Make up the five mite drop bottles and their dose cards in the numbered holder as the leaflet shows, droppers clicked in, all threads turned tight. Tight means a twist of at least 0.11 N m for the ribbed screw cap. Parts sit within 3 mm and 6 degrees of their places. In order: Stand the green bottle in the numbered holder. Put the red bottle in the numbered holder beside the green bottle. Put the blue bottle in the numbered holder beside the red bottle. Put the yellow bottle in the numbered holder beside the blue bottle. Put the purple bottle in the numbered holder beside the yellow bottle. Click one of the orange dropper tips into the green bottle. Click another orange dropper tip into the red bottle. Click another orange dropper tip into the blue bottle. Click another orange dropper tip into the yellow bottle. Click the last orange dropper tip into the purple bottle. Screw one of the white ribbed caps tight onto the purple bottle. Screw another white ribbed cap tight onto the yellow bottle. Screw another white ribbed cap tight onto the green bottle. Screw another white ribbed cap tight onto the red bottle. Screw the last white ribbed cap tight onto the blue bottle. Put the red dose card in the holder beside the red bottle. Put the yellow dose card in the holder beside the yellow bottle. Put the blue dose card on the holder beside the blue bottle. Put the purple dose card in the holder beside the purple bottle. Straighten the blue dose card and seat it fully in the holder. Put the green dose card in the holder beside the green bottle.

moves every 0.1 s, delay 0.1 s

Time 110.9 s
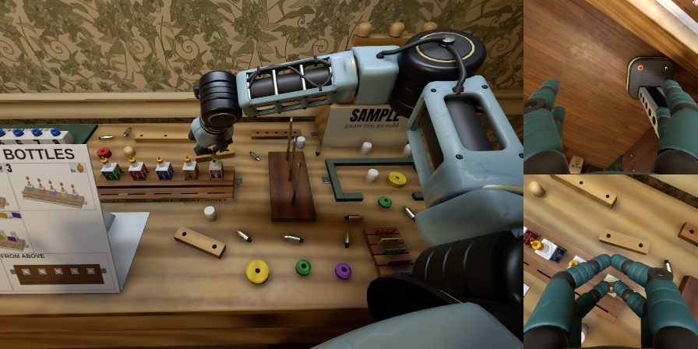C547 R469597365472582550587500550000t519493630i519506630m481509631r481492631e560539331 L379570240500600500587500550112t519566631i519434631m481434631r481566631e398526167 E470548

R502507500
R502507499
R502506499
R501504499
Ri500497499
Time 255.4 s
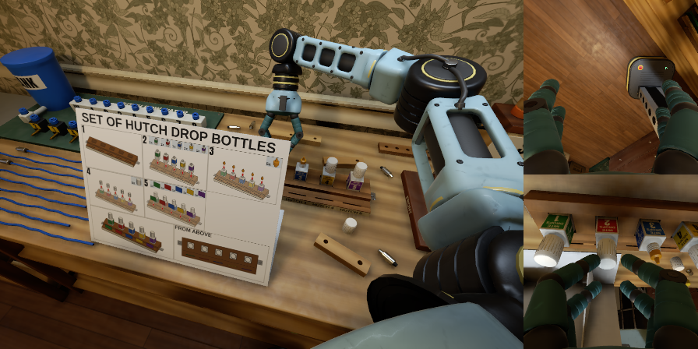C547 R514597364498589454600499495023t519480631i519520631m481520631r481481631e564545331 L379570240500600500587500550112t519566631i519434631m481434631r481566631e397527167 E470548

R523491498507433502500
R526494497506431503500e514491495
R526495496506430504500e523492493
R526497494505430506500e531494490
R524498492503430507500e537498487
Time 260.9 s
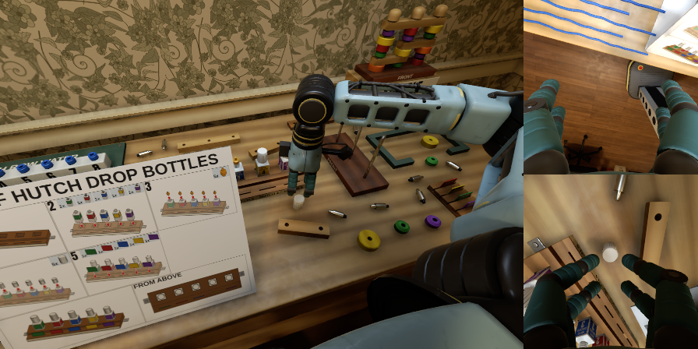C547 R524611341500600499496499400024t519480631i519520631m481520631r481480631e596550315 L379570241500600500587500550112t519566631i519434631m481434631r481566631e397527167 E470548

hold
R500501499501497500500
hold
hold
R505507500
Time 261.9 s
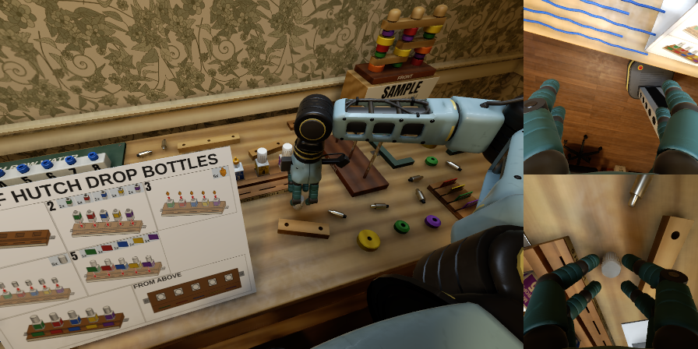C547 R526620341500600500503500400024t519480631i519520631m481520631r481480631e596552315 L379570241500600500587500550112t519566631i519434631m481434631r481566631e397527167 E470548

R500511499
R501506499t500505500i500495500m500495500
Rt500505500i500495500m500495500r500505500
Rt500505500i500495500m500495500r500505500
Rt500505500i500495500m500495500
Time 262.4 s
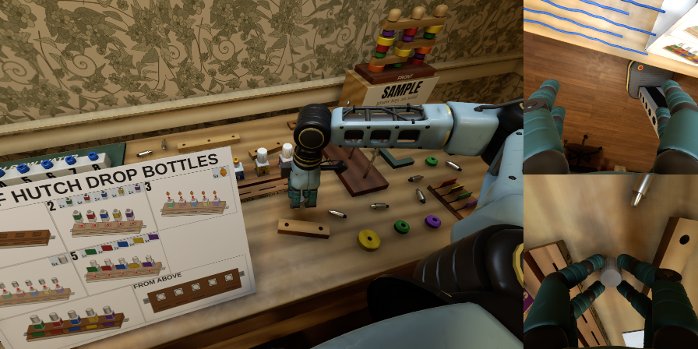C547 R526623341500600500503500400010t519488631i519513631m481513631r481487631e596553315 L379570241500600500587500550112t519566631i519434631m481434631r481566631e397527167 E470548

Rt500505500i500495500m500495500r500505500
Rt500505500i500495500m500495500r500505500
Rt500505500i500495500m500495500r500505500
Rt500504500i500495500m500495500r500505500
R500497500t500502499i500497499m500497499r500502499
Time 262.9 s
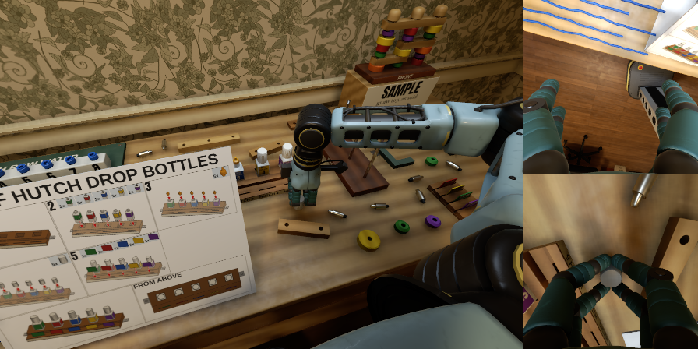C547 R526623341500600500503500400000t519494632i519508632m481508632r481492631e596553315 L379570241500600500587500550112t519566631i519434631m481434631r481566631e397527167 E470548

R496484501500496500500t500505497i500493496m500493496r500507496
R490468504500490500500t500507497i500490496m500490496r500510496
R477452511500482500500i500490496m500491496e482483514
R462445518500474500500e468476523
R449444524500469500500
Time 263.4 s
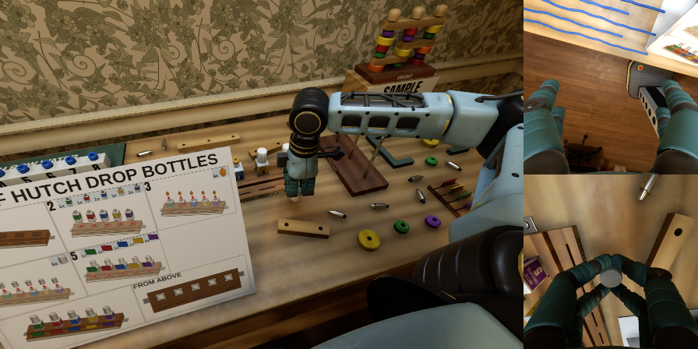C547 R520611344500600500518500402000t519495631i519507631m481506631r481494631e592549319 L379570241500600500587500550112t519566631i519434631m481434631r481566631e397527167 E470548

R440447528500466500500
R434453530500464500500r500508496
R431460531500463501500
R435473529500462501500
R444486525501464501500
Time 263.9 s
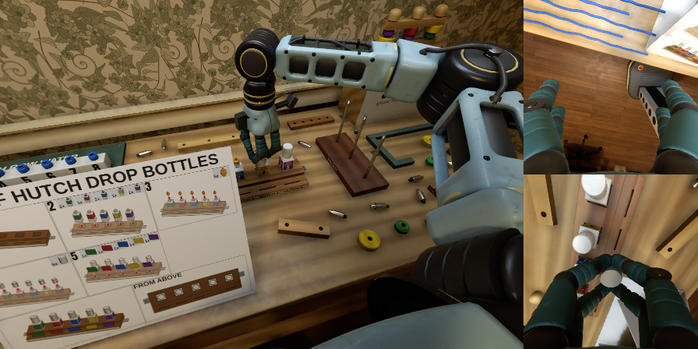C547 R496593356501600499561499421000t519495631i519507631m481506631r481494631e567540329 L379570241500600500587500550112t519566631i519434631m481434631r481566631e397527167 E470548

R462496517501473501500e457497507
Re477499503
hold
hold
R501500500501499501500
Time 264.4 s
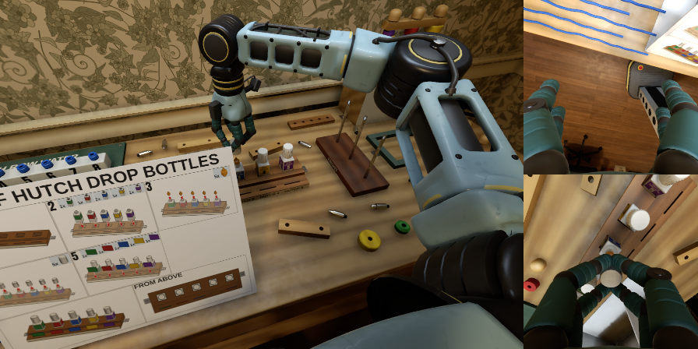C547 R486592361500600499578499438000t519495631i519507631m481506631r481494631e557540331 L379570240500600500587500550112t519566631i519434631m481434631r481566631e397527167 E470548

hold
hold
R501506500501490500500
R501513501501482500500
R501519500500482500500
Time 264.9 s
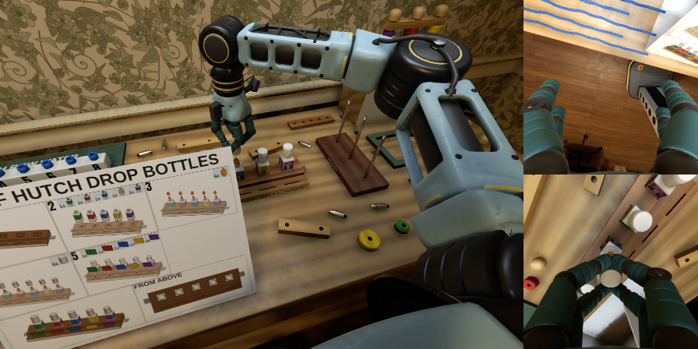C547 R486594361500600500583500444000t519495631i519507631m481506631r481494631e557541331 L379570240500600500587500550112t519566631i519434631m481434631r481566631e397527167 E470548

R501520500
R501519500
R501517499
R501513499
R501509499e499500500
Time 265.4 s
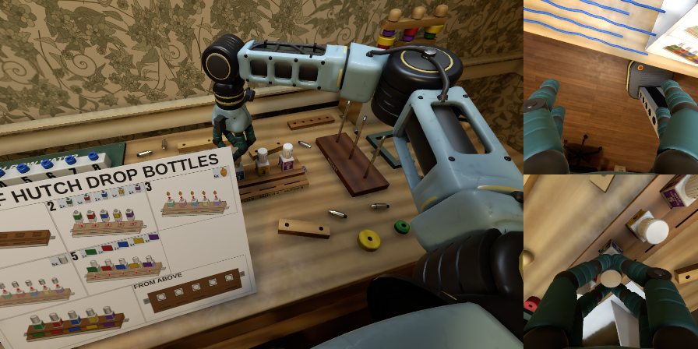C547 R486601361500600500588500453000t519495631i519507631m481506631r481494631e557544332 L379570240500600500587500550112t519566631i519434631m481434631r481566631e397527167 E470548

hold
R501503500
Rt500504498i500493497m500494498r500506498
hold
hold
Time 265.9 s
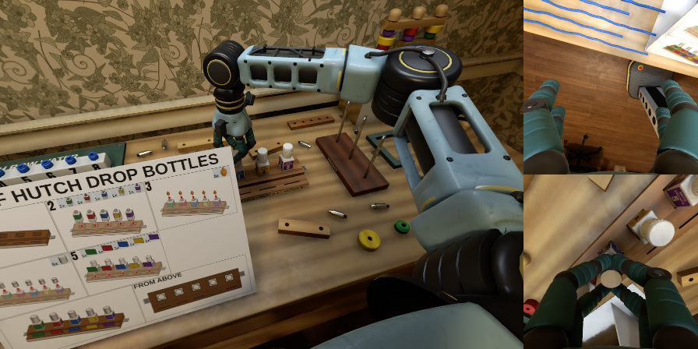C547 R486602361500600500588500453000t519495631i519507631m481506631r481494631e557543332 L379570241500600500587500550112t519566631i519434631m481434631r481566631e397527167 E470548

Rt500505498
Rr500506497
Rm500493497
Ri500492497
Rr500507497
R502500500
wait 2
R501501500500523500500t500509496i500487494m500488494r500512494
R501501500500547500500t500513493i500480489m500481489r500519490
R501501500500566500500t500514493i500478488m500479488r500520489e498498500
R501500500500574500500t500515492i500477487m500478487r500521488
R501500499500577500500
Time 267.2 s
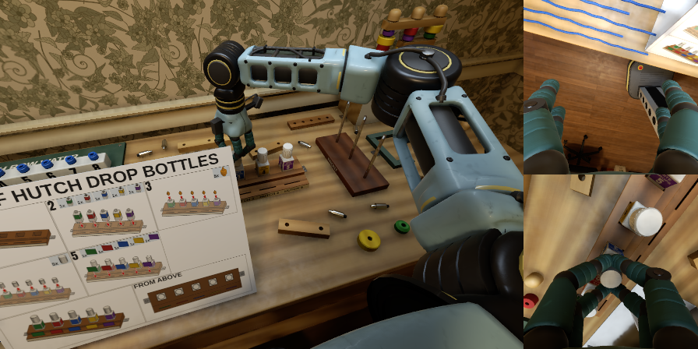C547 R486603361500600500558500418000t519496631i519506631m481505631r481495631e557543332 L379570241500600500587500550112t519566631i519434631m481434631r481566631e397527167 E470548

R501500499500578500500e500496499
R501500499500579500500
R501500500500579500500
R501500500500579500500e498495499
R501500500500578501500
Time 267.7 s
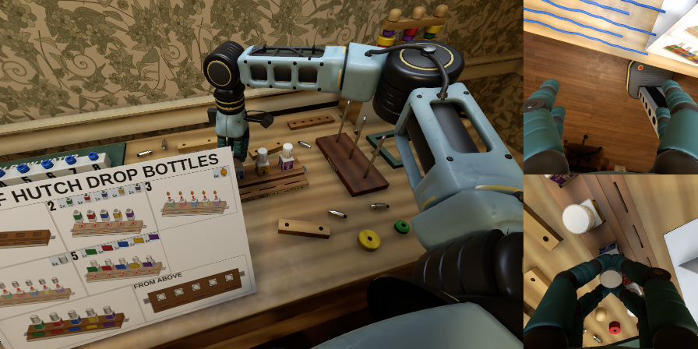C547 R486603361500600500458500409000t519496631i519506631m481505631r481495631e556542332 L379570241500600500587500550112t519566631i519434631m481434631r481566631e397527167 E470548

R501500500500578501500
R501500500500578501500e499494499
R501500500499579500500
R501500500500579500500
R501500500500579500500e498495499
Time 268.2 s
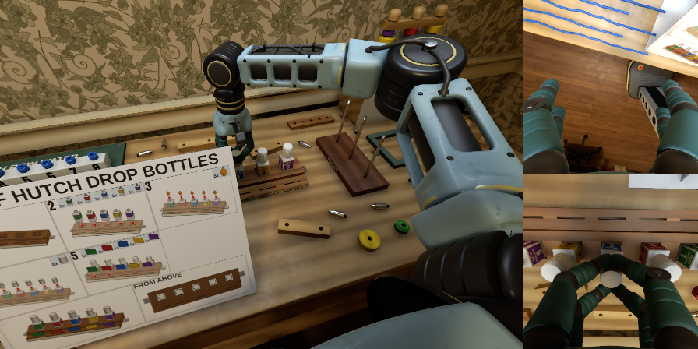C547 R486603361500600500400500491000t519496631i519506631m481505631r481495631e556540331 L379570241500600500587500550112t519566631i519434631m481434631r481566631e397527167 E470548

R501500499500579501500
R502500499500578501500
R502500499500578501500e498494499
R502500500500578500500
R501500500500579500500
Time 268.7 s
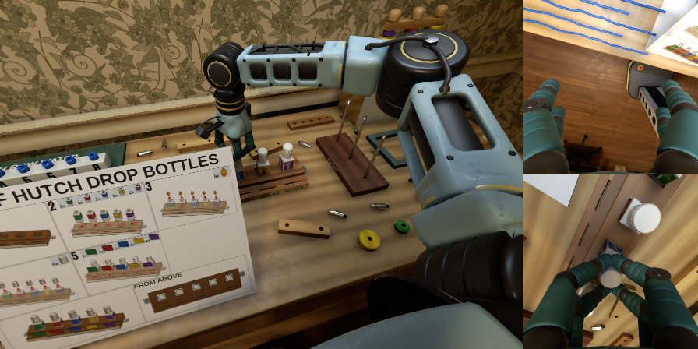C547 R486603361500600500443500582000t519496631i519506631m481505631r481495631e556538331 L379570240500600500587500550112t519566631i519434631m481434631r481566631e397527167 E470548

R501500500500579500500e496494499
R501500500500579500500
R501500499500578501500e498491498
R501500499500578501500
R501500499500578501500
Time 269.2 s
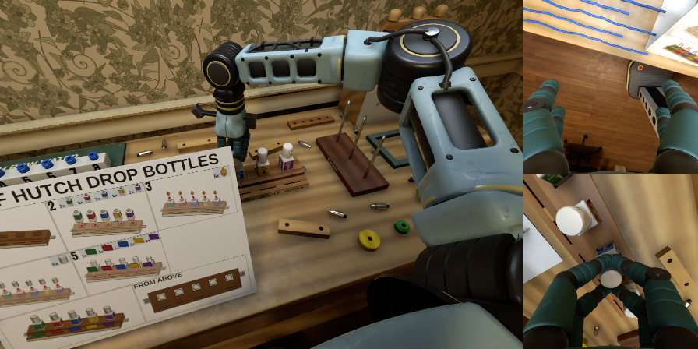C547 R486603361500600500543500590000t519496631i519506631m481505631r481495631e555535330 L379570240500600500587500550112t519566631i519434631m481434631r481566631e397527167 E470548

R502500500500579500500e497493498
R502500500500579500500
R501500500500575500500i500478487
R501500499500553500500t499509495i500485491m500485492r500514492
R501500499500525500500t499498499i500498497m500499498r500501498
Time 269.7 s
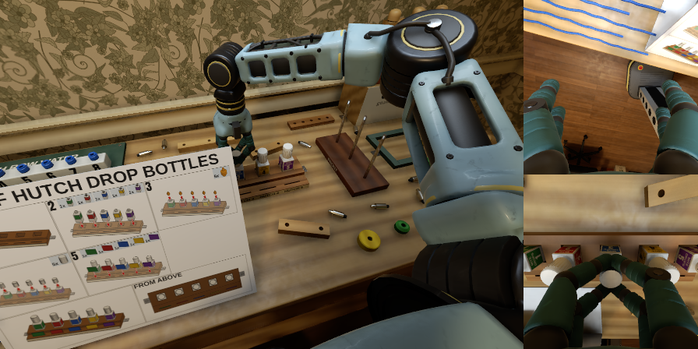C547 R486603361500600500600500509000t519496631i519506631m481505631r481495631e555533330 L379570241500600500587500550112t519566631i519434631m481434631r481566631e397527167 E470548

R501500500500487500500t500491500i500507500m500508500r500492500e499500500
R501500500500457500500t500491501i500508501m500509501r500491501
R501500500500436500500t500493501i500507501m500507501
R501500499500427500500r500495501e501507502
R501500499500424500500i500502500r500498500
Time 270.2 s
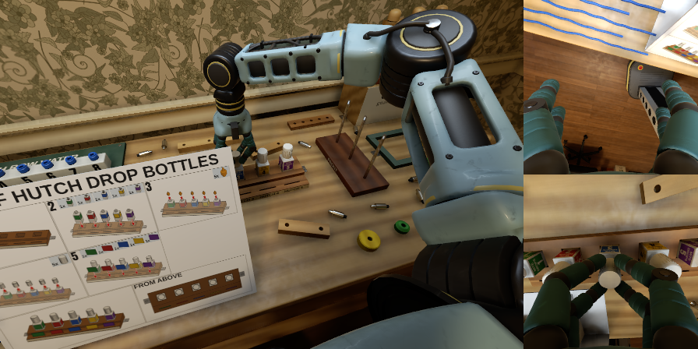C547 R486603361500600500592500539011t519486631i519513631m481513631r481486631e555535330 L379570240500600500587500550112t519566631i519434631m481434631r481566631e397527167 E470548

R501499499500423500500
R502500499500423500500e501505501
R502499500500422500500
R502500500500422500500
R501499500500422500500
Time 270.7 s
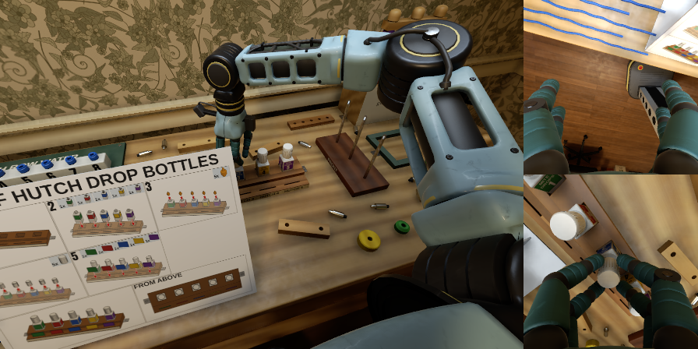C547 R486603361500600500514500599013t519485631i519514631m481514631r481485631e555537331 L379570240500600500587500550112t519566631i519434631m481434631r481566631e397527167 E470548

R501500499500423500500e501505501
R501499500500423500500
R501500499500423500500
R501500499500422500500e500505501
R501499499500422500500
